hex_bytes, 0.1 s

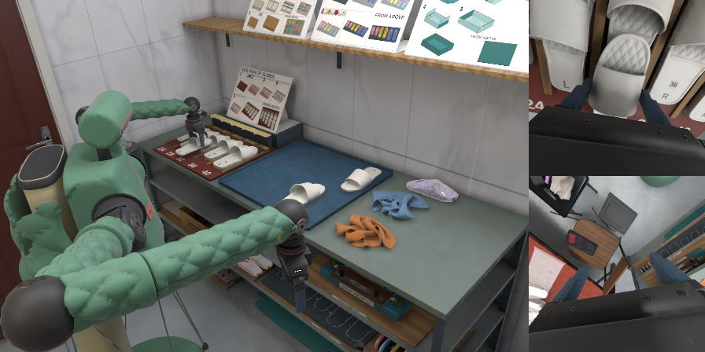R 11 767 798, 0 100 0, -23 0 97, 110. L -434 977 2161, -1 100 0, 68 0 -73, 83. Base. Camera 1043, -4 49 87, 100 8 0

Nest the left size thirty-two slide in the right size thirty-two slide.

8078007FC80080080000080080080080080080050E800800800
